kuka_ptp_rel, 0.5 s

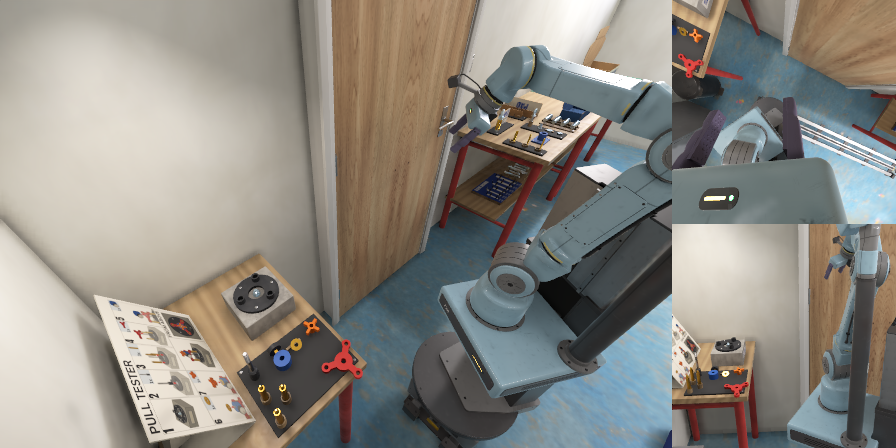R joints 47 -25 -19 109 -13 77 111, 170 -265 527, 45 -33 -83, -40 -91 15, 72. Torso joints 475. Base. Camera 625 420 870, -14 -74 -66, -98 20 -2

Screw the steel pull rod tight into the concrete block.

PTP_REL {A1 -5.79, A2 2.94, A3 5.64, A4 8.70, A5 10.90, A6 -11.48, A7 0.33}
SET_base({forward 0.4, left 0.1, turn_left 0.02})
